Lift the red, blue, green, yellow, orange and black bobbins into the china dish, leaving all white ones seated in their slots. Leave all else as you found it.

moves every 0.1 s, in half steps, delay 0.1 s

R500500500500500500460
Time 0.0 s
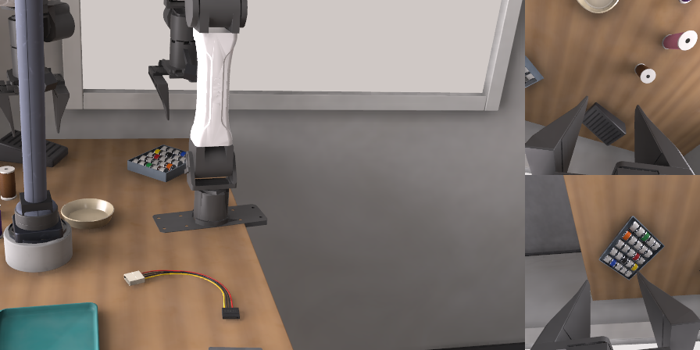C523 R469616586500600500407500464075 L402616550501600500407501464075

R493502493500512500460 L480496490
R480506482500528500460 L445492473
R470512472500544500469 L417490456
R465514468500554500500 L404492448
R463516467500558500500 L408496450
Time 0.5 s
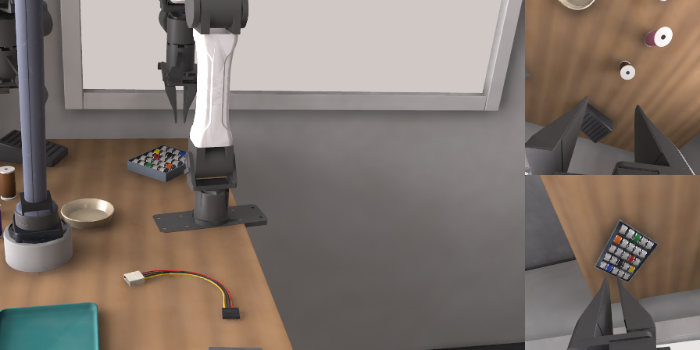C523 R465618582500600499402500483014 L391615545501600500407500463075

R460516465500560500500 L419498455
R460520465500560500500 L446500468
R461522467500560500500 L474500483
R463528469500556500500
R470536474500546500500
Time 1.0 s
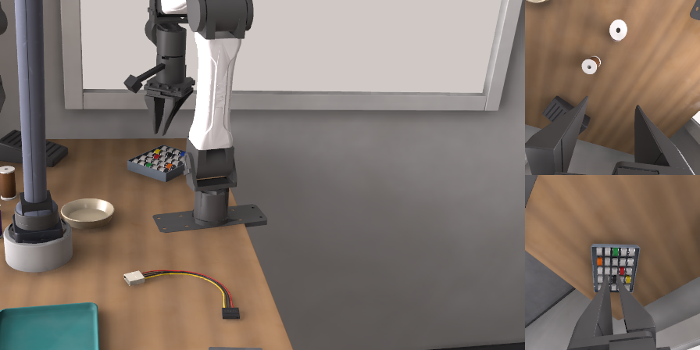C523 R456622574500600499405500530014 L377615537500600500407500463075

R478540482500532500500
R488538490
R495526497500508500500
R498514498
R498506498500502500500
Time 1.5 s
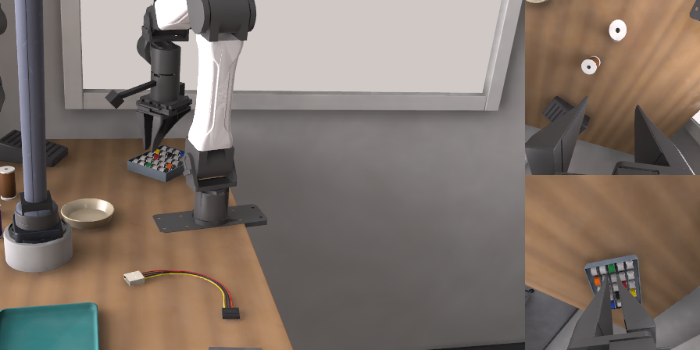C523 R452630571500600499412500547014 L377615537500600500407500463075

R500502500
hold
R500508502
R502520502
R502528502
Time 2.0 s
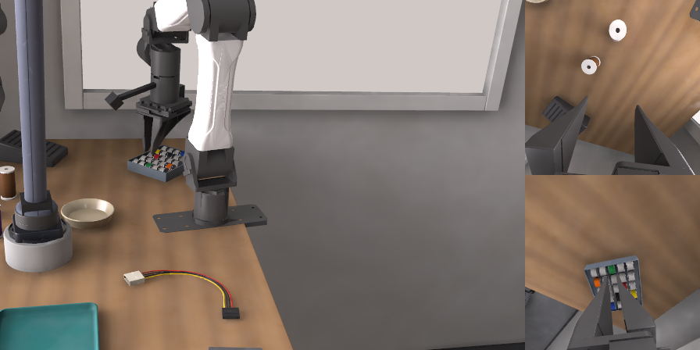C523 R452631571500600499412500548014 L377615537500600500407500463075

R502528502
R500522502
R502516502
R502510500
R500508498
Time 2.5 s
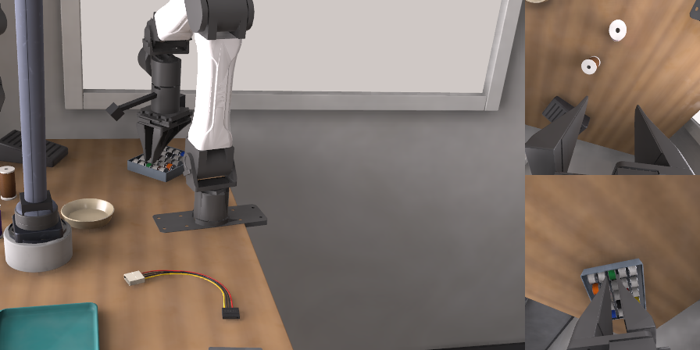C523 R453636571500600499412500548014 L377615537500600500407500463075

R500510500
R500512500
R502512500
hold
hold
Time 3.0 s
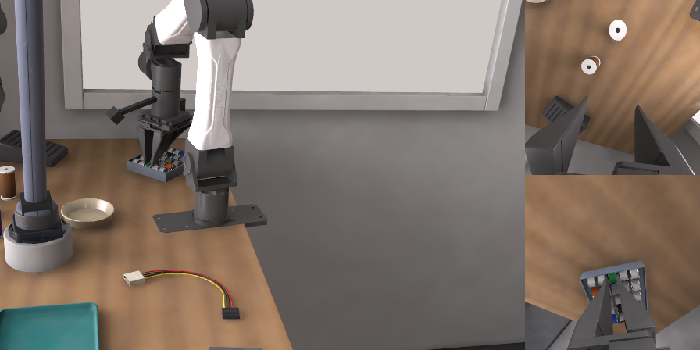C523 R453638571499600499412500548014 L377615537500600500407500463075

R500502502502498500497
hold
R502502502500500500497
hold
hold
R502494502
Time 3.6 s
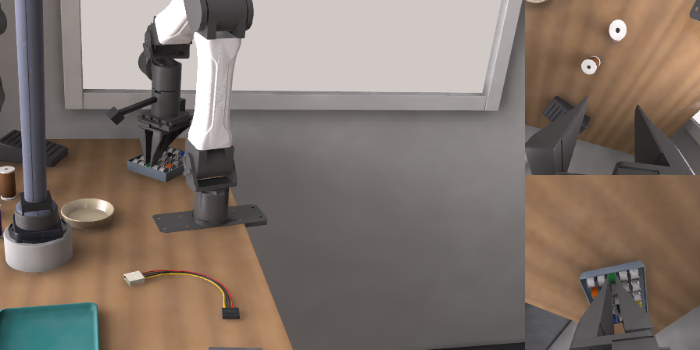C523 R453638571499600499412500548011 L377615537500600500407500463075

R502482502
R499466496502496498500
R496450489502490500500
R489450468500476500500
R481460437500454498500
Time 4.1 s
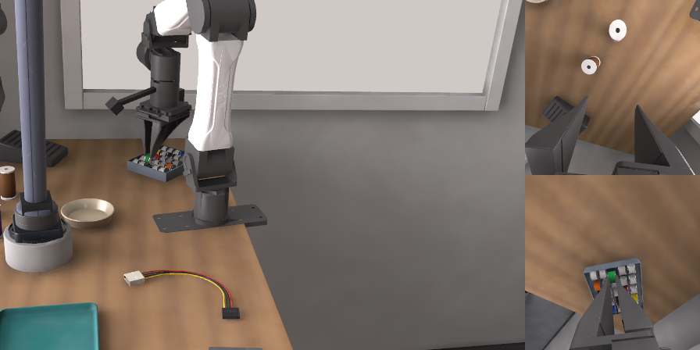C523 R452630569499600499409499542011 L377615537500600500407500463075

R474474413500440498500
R470482406500434498500
R472490404500432498500
R472494404502432498500
R472498406502430498500
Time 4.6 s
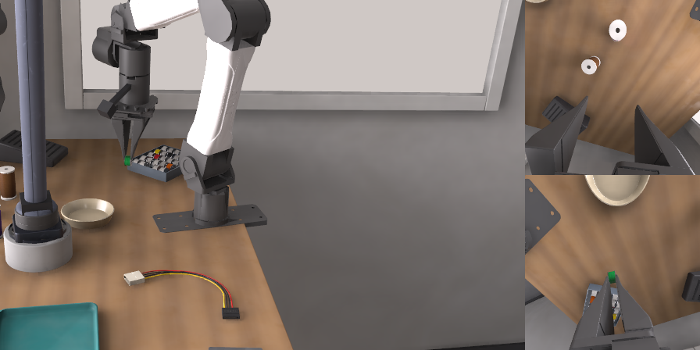C523 R445626550500600499400500497011 L377615537500600500407500463075

R473500410502432498500
R474502412500432498500
R474502413500434498500
R477506427502444498500
R482510442502456498500
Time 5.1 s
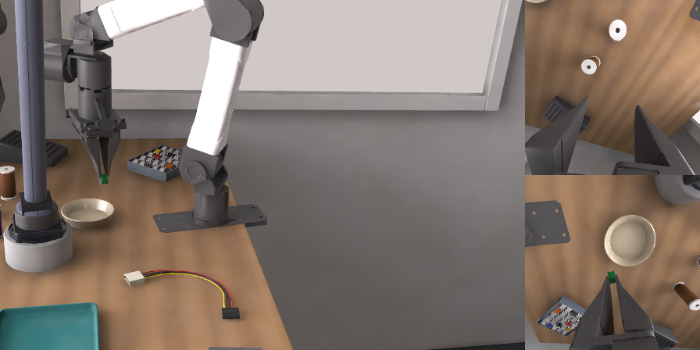C523 R438627528501600500418501443011 L377615537500600500407500463075

R488510464500472500500
R492506483500486500500
hold
R498500500
hold
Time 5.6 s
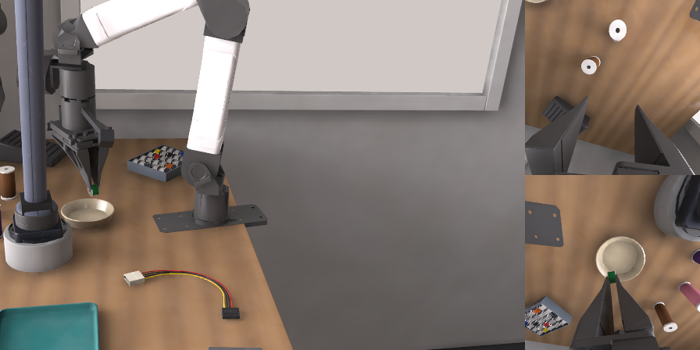C523 R436628523502600500425502433011 L377615537500600500407500463075

R500508502
R503522504
R505536505
R503542504
R502538502
R500528502
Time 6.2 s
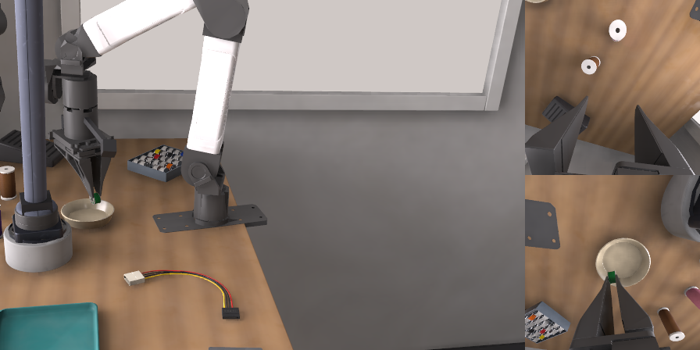C523 R437634523502600500425501433011 L377615537500600500407500463075

R500518502
hold
hold
R500504502500498500507
hold
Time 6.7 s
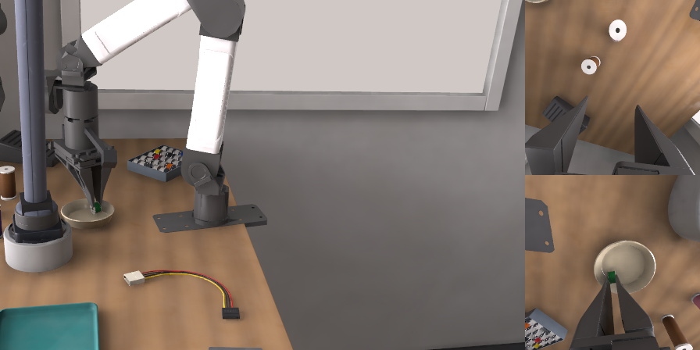C523 R437637523502600500425501433011 L377615537500600500407500463075

hold
hold
hold
R500492500
R500478500
R504462511502506502500
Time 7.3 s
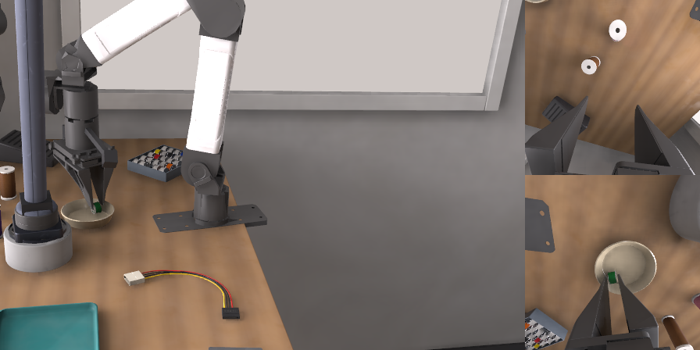C523 R437636523502600500426501433018 L377615537500600500407500463075

R514452526502518500496
R524456546500534500500
R534468566500550500500
R539480580500560500500
R544490583500566500500
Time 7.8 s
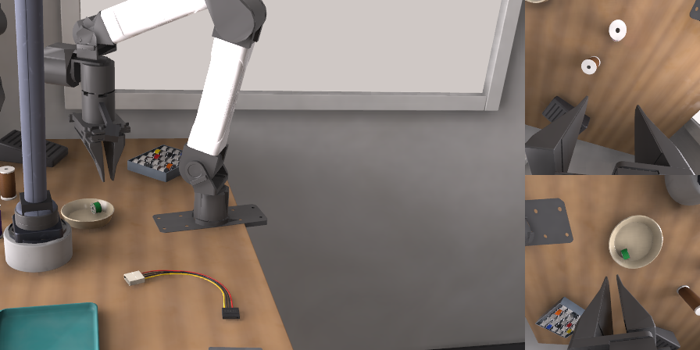C523 R441628533502600500412501453014 L377615537500600500407500463075

R546494582500566500500
R550498586498566500500
R549498588498566500500
R546498584498564500500
R544502583498562500500
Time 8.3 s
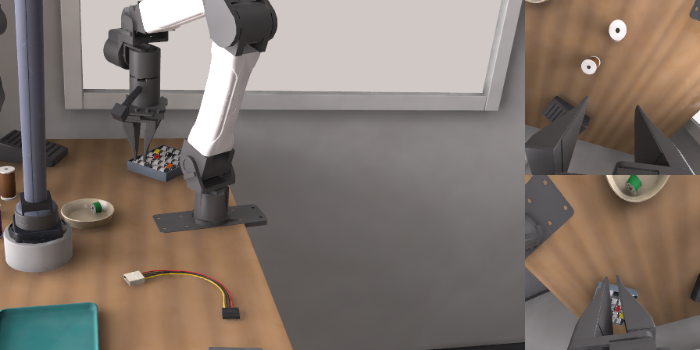C523 R452627554501600500400501505014 L377615537500600500407500463075

R542508585498560500500
R534516575498552500500
R524526556500540500500
R515528534500526500500
R512526518
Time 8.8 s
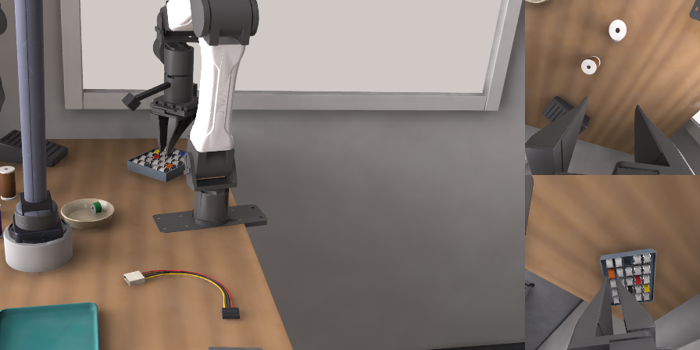C523 R460630570501600499410502544014 L377615537500600500407500463075

R509520506
R507516503
R502510502
R500506502
hold
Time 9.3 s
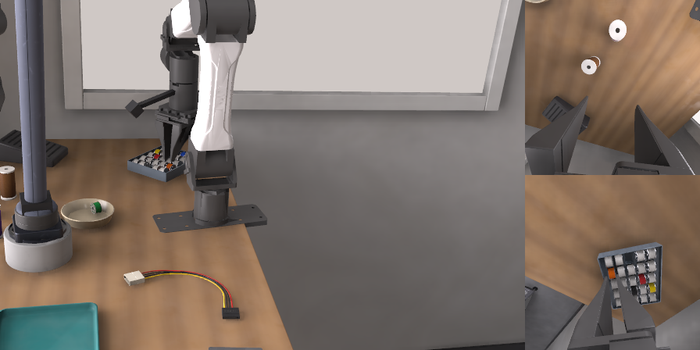C523 R462634572501600498412502548014 L377615537500600500407500463075

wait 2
R502508502
R504514501
R504514501
R502510500
R500508500
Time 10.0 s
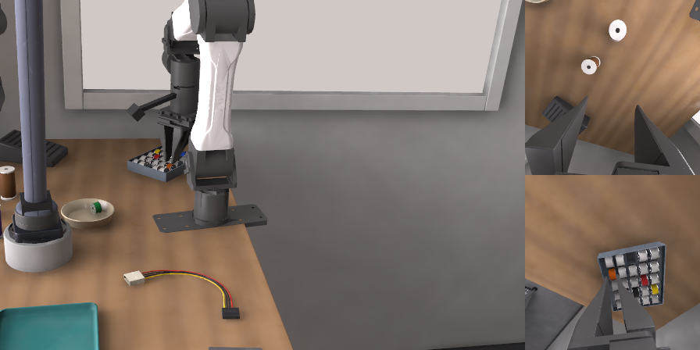C523 R463636572501600498412502548014 L377615537500600500407500463075

R500508500
R498510500
R498512498
hold
hold
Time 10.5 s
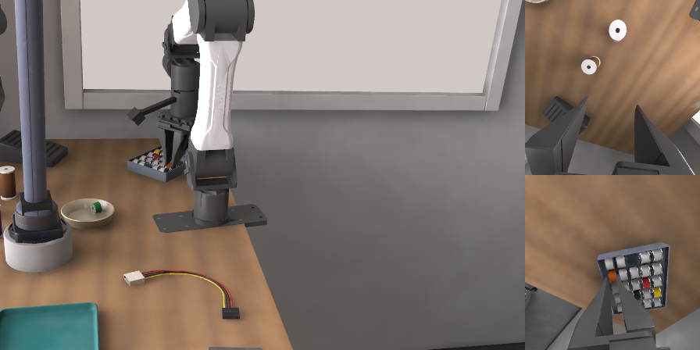C523 R463638572501600498412502547014 L377615537500600500407500463075

hold
R500502500500500502497
R500502500500500502497
R498500500500498500497
hold
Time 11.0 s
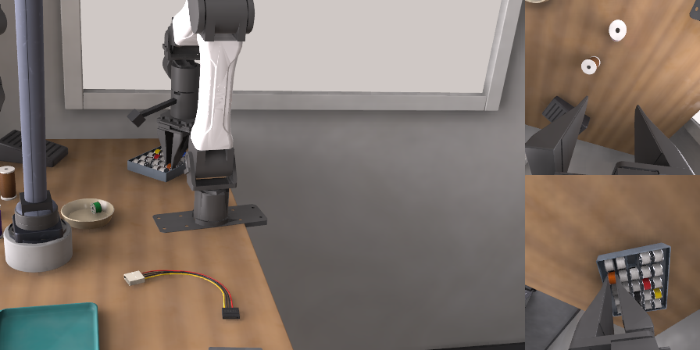C523 R463638572501600499412501547011 L377615537500600500407500463075

R500498500
R500490498
R500478498
R499462496
R494450491500494500500
R483450467500478500500
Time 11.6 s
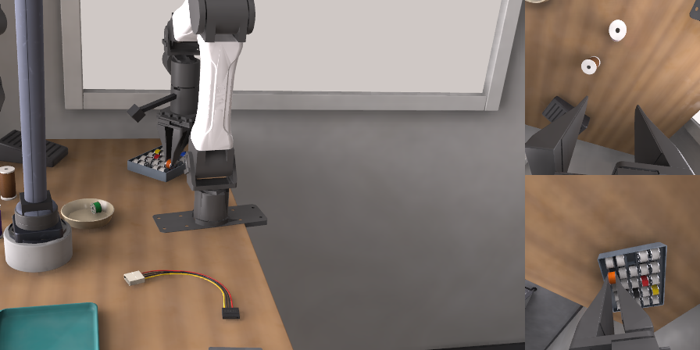C523 R463634571501600499412502547011 L377615537500600500407500463075

R469460439500460500500
R457472419500446500500
R449482411500438500500
R450490406500436500500
R452498408500438498500
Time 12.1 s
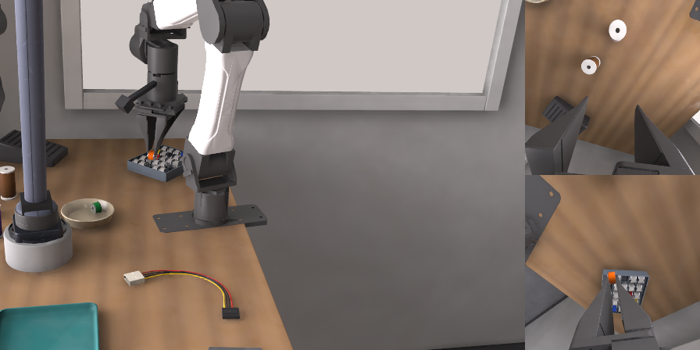C523 R453626556500600499401501511011 L377615537500600500407500463075

R452500408500438498500
R452502408500438498500
R452502408500438498500
R450504408502440500500
R452506416502446500500
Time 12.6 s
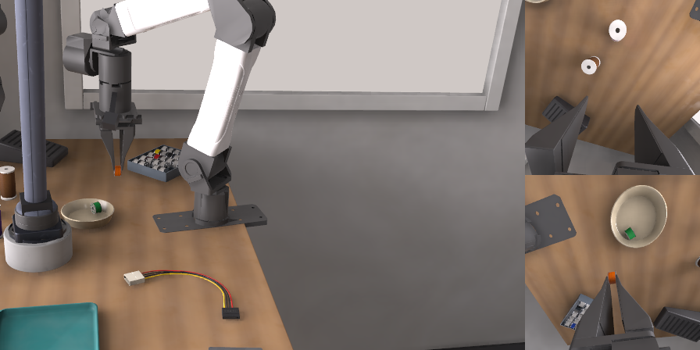C523 R442626537501600499406501466011 L377615537500600500407500463075

R456508425500452500500
R466514444500464500500
R475518460500474500500
R488514480500486500500
hold
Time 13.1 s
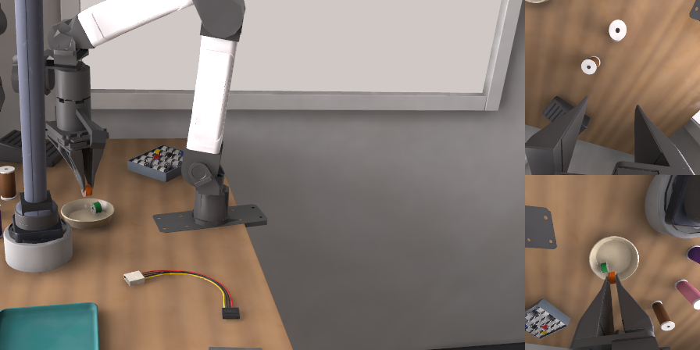C523 R433629521501600500424501435011 L377615537500600500407500463075

R498502498
hold
R498504500
R500514500
R502524500
R502532502
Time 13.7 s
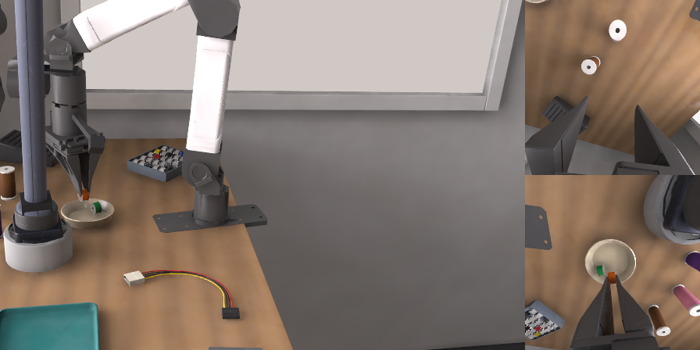C523 R432630520501600500425501433011 L377615537500600500407500463075

R500532502
R500528500
R502520500
R502512500
R500506500
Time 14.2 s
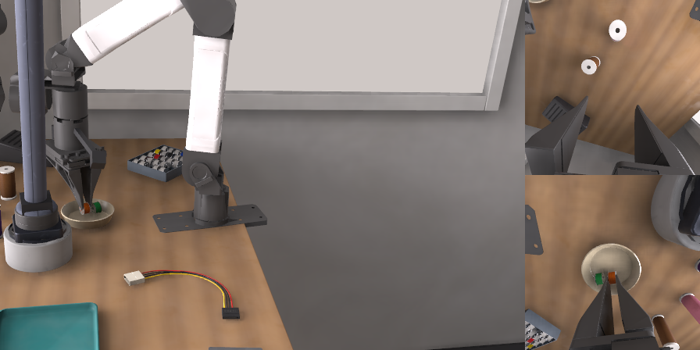C523 R433637520501600500425501433011 L377615537500600500407500463075

hold
hold
R500502500502498500507
hold
hold
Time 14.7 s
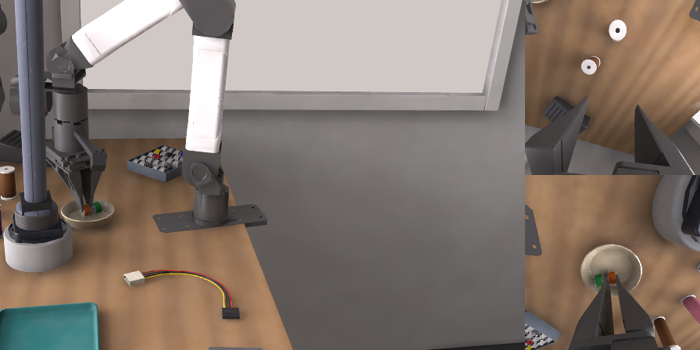C523 R433637520501600500426501433018 L377615537500600500407500463075

hold
R500498502
R500486500
R500470502500502500500
R506456521500512500500
R515452544500524500496
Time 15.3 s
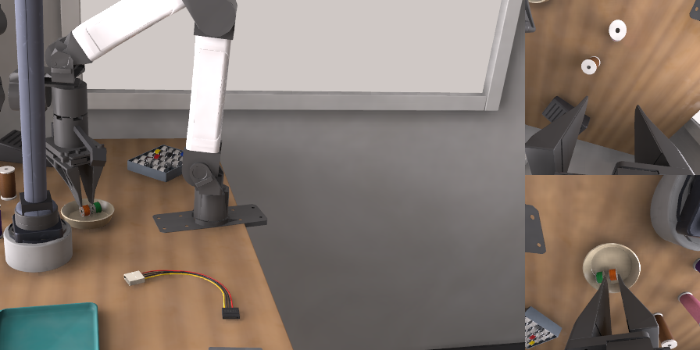C523 R433634520502600500425501434018 L377615537500600500407500463075

R524458575500542502500
R530470598500556502500
R537482611500564500500
R542490612498564498500
R542494612498564500500
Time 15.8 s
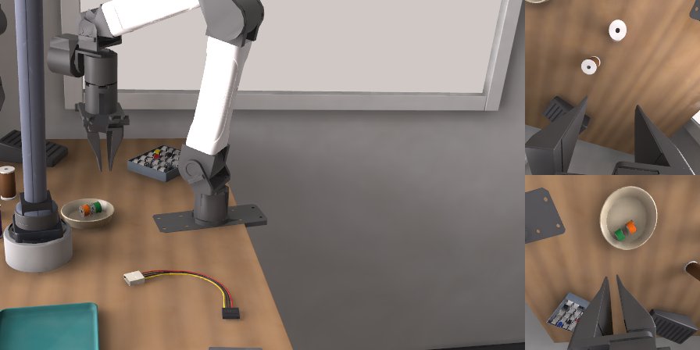C523 R440627543501600500404501473014 L377615537500600500407500463075

R540496612498564500500
R540500616498564500500
R538504615498562500500
R538508613498560500500
R534514607500558500500
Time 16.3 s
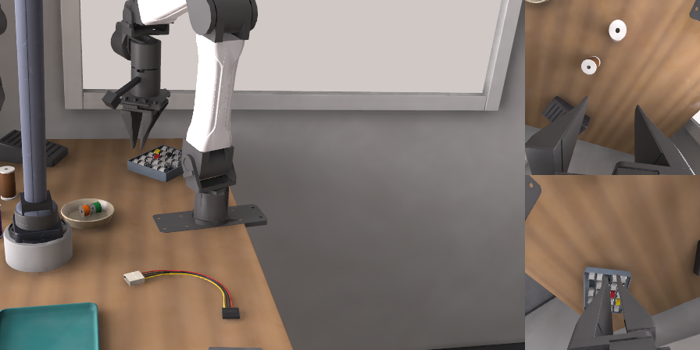C523 R448627567501600499402501520014 L377615537500600500407500463075

R526522585500546502500
R518528556500530502500
R513528532498516502500
R510522518
R506516507500504500500
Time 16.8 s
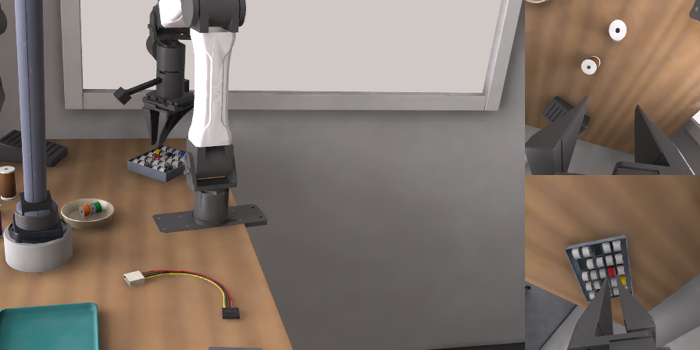C523 R454632583500600499412500547014 L377615537500600500407500463075

R505512503
R504508501500500500500
hold
hold
R500502502
R500504502
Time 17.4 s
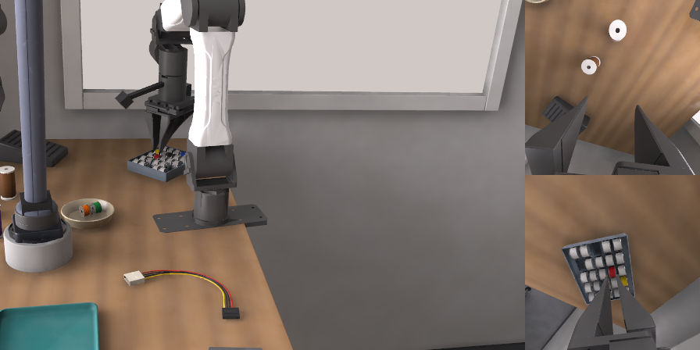C523 R455634583500600499412500547014 L377615537500600500407500463075

R500508502
R500514502
R500514500
R500512500
R500510500
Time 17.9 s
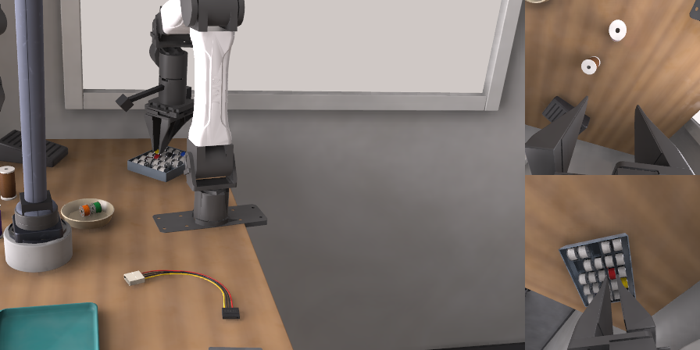C523 R455636583500600499412500547014 L377615537500600500407500463075

R500508500
R500510500
R500512500
hold
hold
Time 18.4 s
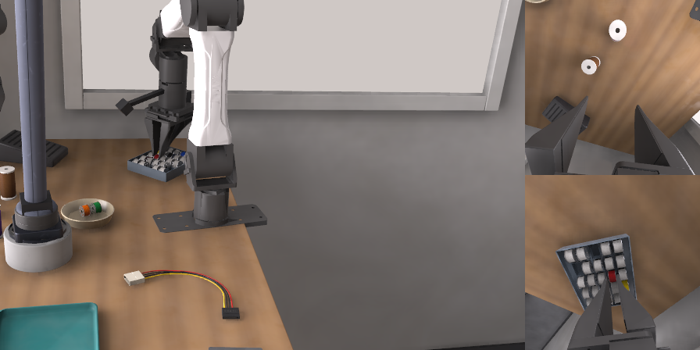C523 R455638583500600499412500547014 L377615537500600500407500463075

hold
R500502500500500500497
hold
R500502500500500500497
hold
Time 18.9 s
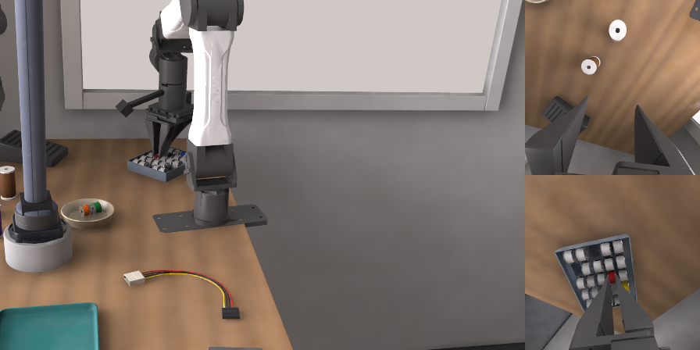C523 R455638583500600499412500547011 L377615537500600500407500463075

R500500500
R500490500
R500476498500498500500
R496458493500496500500
R494448481500490500500
R482454451500472500500
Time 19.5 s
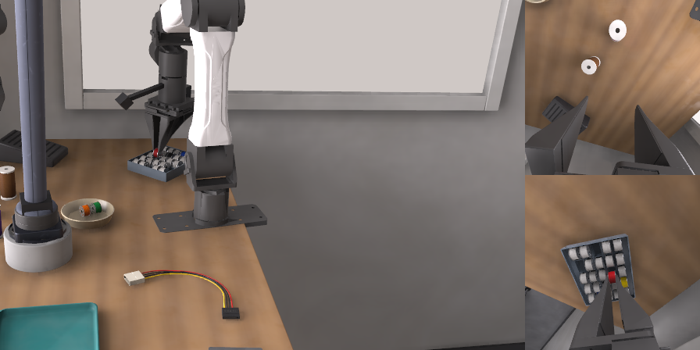C523 R454633582500600499411500546011 L377615537500600500407500463075

R469464419500456500500
R462478397500444500500
R462486387500440498500
R464492385500440498500
R464496385500440498500
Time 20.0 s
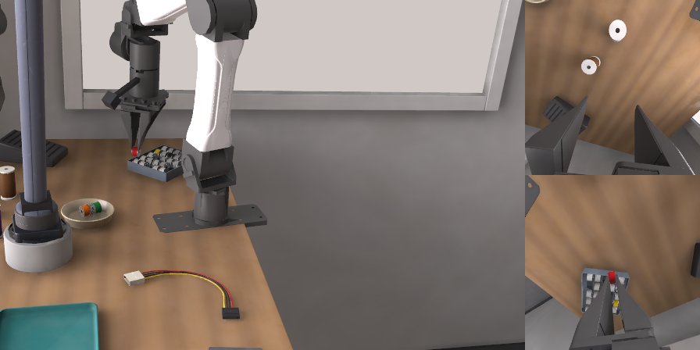C523 R445626560500600499400500505011 L377615537500600500407500463075

R462500383502440498500
R459502382502440498500
R459504382502442498500
R462504383501442496500
R464504393502446498500
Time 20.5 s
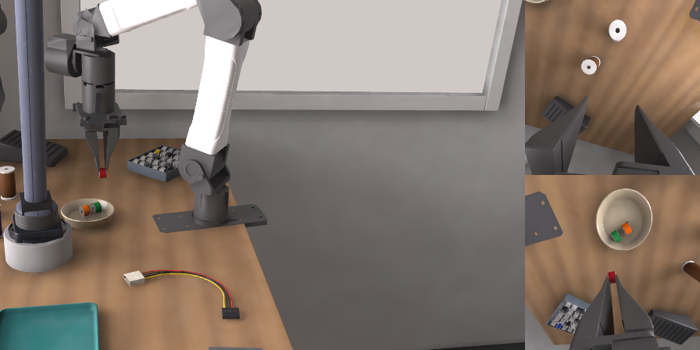C523 R436627535501600499408500461011 L377615537500600500407500463075

R464506405500450498500
R471512430500462500500
R478518453500474500500
R489514476
hold
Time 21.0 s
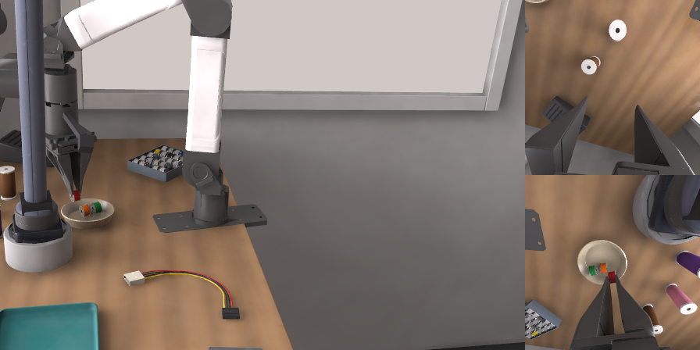C523 R429629518502600500425501434011 L377615537500600500407500463075

hold
hold
R498514500
R498526500
R500534500
R500532500
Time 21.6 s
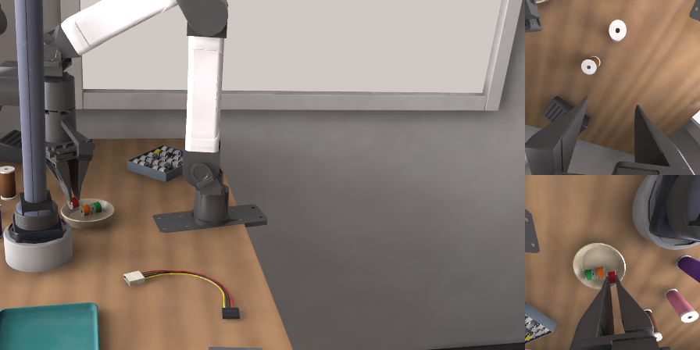C523 R429632517502600500426501433011 L377615537500600500407500463075

R500526500
R500520502
R500512502
hold
hold
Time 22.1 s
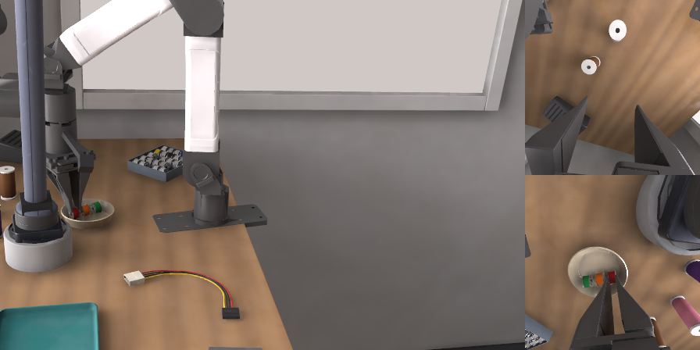C523 R429637517502600500425501433011 L377615537500600500407500463075

R500504500502498500507
hold
hold
hold
R498494502
R498478500
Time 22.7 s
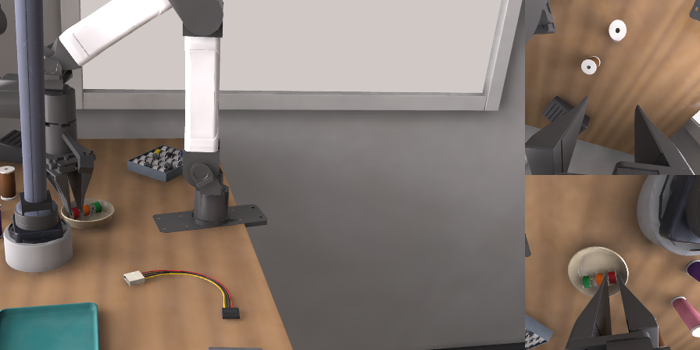C523 R429637517502600500426502433018 L377615537500600500407500463075

R504462511500504500500
R514452530500514500500
R528456556500528500496
R537468582500542500500
R545480599500550500500
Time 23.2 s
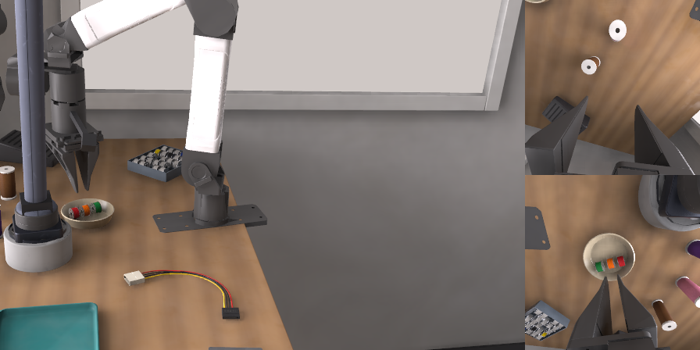C523 R432629524502600500418502443014 L377615537500600500407500463075

R548490604498554500500
R551492606498554500500
R551494606498554500500
R551496606498554500500
R551498608498556500500
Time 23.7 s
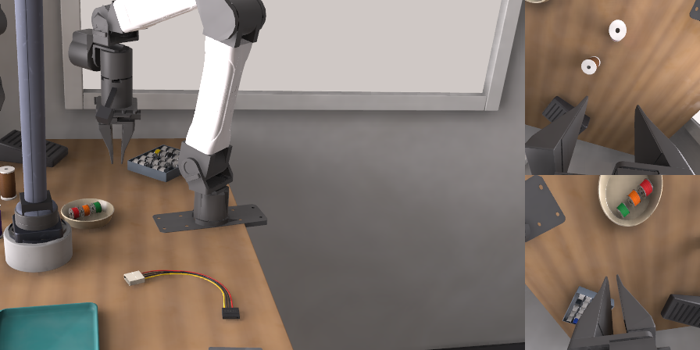C523 R443627549501600499401501484014 L377615537500600500407500463075

R551500606498554498500
R551502606498554498500
R547506600498552500500
R545512597498550502500
R538518586498544502500
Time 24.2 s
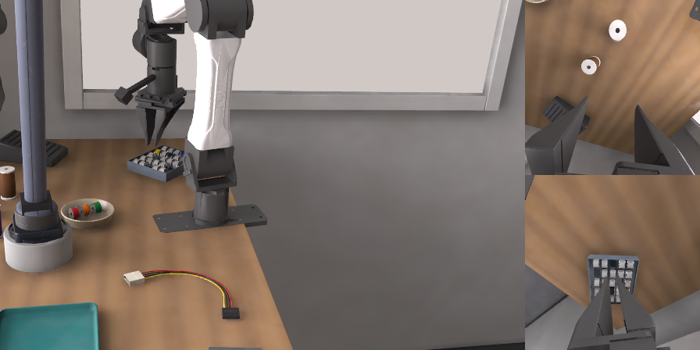C523 R456627576501600498405502532014 L377615537500600500407500463075

R528524566500534500500
R517526543500520500500
R511524524500510500500
R509520514
R507516507
